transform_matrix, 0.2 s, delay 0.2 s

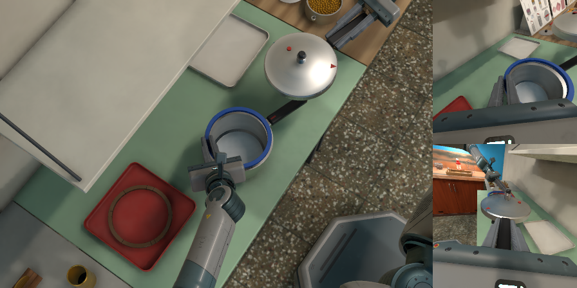R 530 -268 1031, 25 89 -38, 96 -27 0, 28. L 637 147 969, 64 -54 -55, -65 -76 0, 8. Base. Camera 263 538 2251, 25 -29 -92, -79 -61 -3
right matrix: 0.104 0.962 0.252 0.530 0.361 -0.272 0.892 -0.268 0.927 -0.002 -0.375 1.031; gripper: 0.028
left matrix: 0.420 -0.646 0.637 0.637 -0.355 -0.763 -0.539 0.147 0.835 0.000 -0.550 0.969; gripper: 0.008
base: 0.000 0.000 0.000

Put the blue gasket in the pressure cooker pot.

right matrix: 0.100 0.962 0.253 0.529 0.347 -0.272 0.897 -0.267 0.932 -0.001 -0.361 1.033; gripper: 0.001
left matrix: 0.421 -0.646 0.637 0.640 -0.355 -0.763 -0.540 0.146 0.835 0.002 -0.551 0.969; gripper: 0.000
